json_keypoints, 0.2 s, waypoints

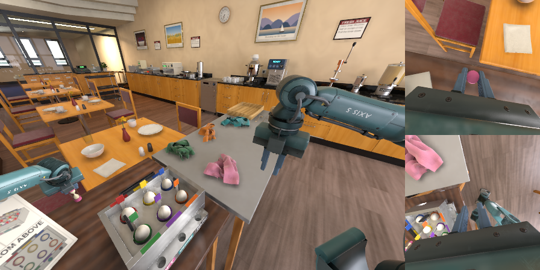R 322 -305 314, -1 0 -100, -84 -54 1, 22. L 684 383 84, 42 27 -87, 54 -84 0, 24. Base. Camera 115 -30 582, 82 -29 -49, -33 -94 0
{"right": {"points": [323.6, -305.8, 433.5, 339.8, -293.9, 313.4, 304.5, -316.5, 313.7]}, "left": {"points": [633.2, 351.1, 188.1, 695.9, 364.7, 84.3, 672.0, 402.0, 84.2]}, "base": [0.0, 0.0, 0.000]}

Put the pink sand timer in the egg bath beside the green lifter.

{"right": {"points": [323.0, -305.9, 433.8, 339.2, -294.0, 313.7, 304.0, -316.6, 313.9]}, "left": {"points": [617.1, 338.8, 234.1, 677.7, 355.6, 130.3, 658.1, 386.3, 130.2]}, "base": [-0.1, 0.2, 0.000]}
